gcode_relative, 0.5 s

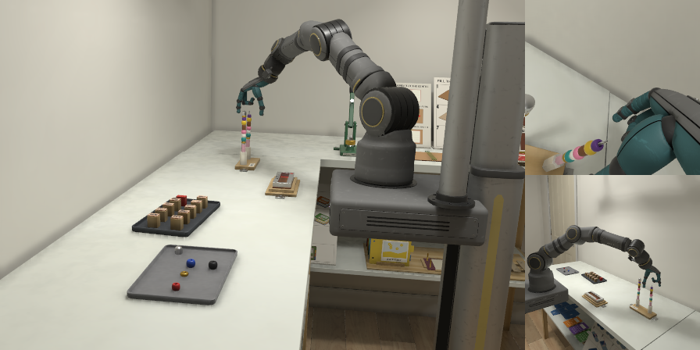R 442 -474 966, 0 0 -100, 91 -41 0, 49, tips 13 -3 104, 13 82 105, 5 36 62. Base. Camera 182 1262 1174, 12 -97 -23, -99 -13 3

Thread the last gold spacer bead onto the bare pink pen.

G91 G1 X34.2 Y91.1 Z25.5 A-0.1 B0.1 C5.1 S18.0
M100 (thumb) 1.4 17.3 -8.8
M100 (index) 1.0 -18.4 -10.6
